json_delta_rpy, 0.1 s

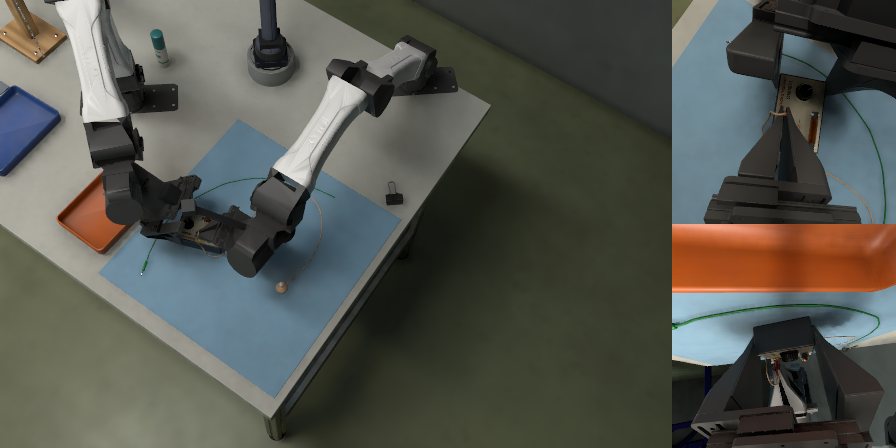R 373 -196 20, 22 61 -76, -93 36 1, 59. L 408 -158 51, -22 -58 -78, -93 36 -1, 3. Camera 941 -39 1181, -42 10 -90, 12 99 6

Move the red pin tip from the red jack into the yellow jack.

{"right": {"grip": 0.73}, "left": {"position": {"x": -0.2, "y": 0.1, "z": -0.5}, "grip": 0.00}}
